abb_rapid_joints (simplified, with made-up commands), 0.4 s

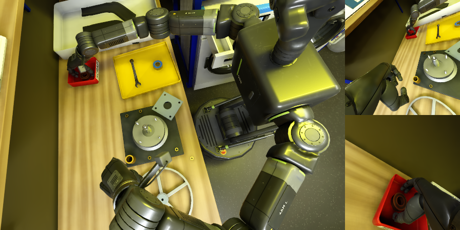R joints 92 27 -71 38 56 -54 28, 789 -334 25, 9 -2 -100, 97 -22 9, 64, tips 15 7 125, 24 86 126, 6 86 125, -10 41 64, -21 39 59. L joints 96 44 -50 90 87 -90 -1, 565 198 213, 0 1 -100, -70 72 0, 9, tips 17 -30 106, 18 -64 108, 6 -43 74, -10 -40 66, -21 -39 60. Torso joints 169. Base. Camera 412 222 710, -2 -31 -95, -97 23 -6
T_ROB_R: MoveAbsJ [92.2,26.7,-71.4,37.9,55.7,-53.9,27.6], v10, fine, tool0;
T_ROB_R: g_MoveTo 64.0;
T_ROB_R: Set_thumb [15.1,7.4,124.5];
T_ROB_R: Set_index [23.6,86.3,125.5];
T_ROB_R: Set_middle [6.4,86.4,125.1];
T_ROB_R: Set_ring [-9.7,40.8,64.2];
T_ROB_R: Set_little [-21.3,38.8,59.0];
T_ROB_L: MoveAbsJ [96.0,43.5,-50.2,90.3,86.7,-89.6,-1.4], v10, fine, tool0;
T_ROB_L: g_MoveTo 8.8;
T_ROB_L: Set_thumb [17.3,-30.1,106.3];
T_ROB_L: Set_index [17.8,-64.5,107.9];
T_ROB_L: Set_middle [6.3,-43.3,74.2];
T_ROB_L: Set_ring [-9.7,-39.9,66.3];
T_ROB_L: Set_little [-21.1,-39.0,59.7];
Set_torso [169.3];
Set_base [0.0,0.0,0.0];

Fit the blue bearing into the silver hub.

T_ROB_R: MoveAbsJ [97.4,27.5,-73.1,39.2,58.4,-58.3,26.9], v150, fine, tool0;
T_ROB_R: g_MoveTo 64.1;
T_ROB_R: Set_thumb [15.1,7.1,124.4];
T_ROB_R: Set_index [24.4,86.9,125.5];
T_ROB_R: Set_middle [7.0,87.2,125.2];
T_ROB_R: Set_ring [-9.7,39.8,66.1];
T_ROB_R: Set_little [-21.3,38.9,59.2];
T_ROB_L: g_MoveTo 9.2;
T_ROB_L: Set_thumb [17.3,-29.9,106.3];
T_ROB_L: Set_index [17.5,-63.8,107.5];
T_ROB_L: Set_middle [6.3,-43.4,74.4];
T_ROB_L: Set_ring [-9.8,-40.3,65.9];
T_ROB_L: Set_little [-20.8,-39.1,59.7];
Set_base [0.0,-0.1,0.0];
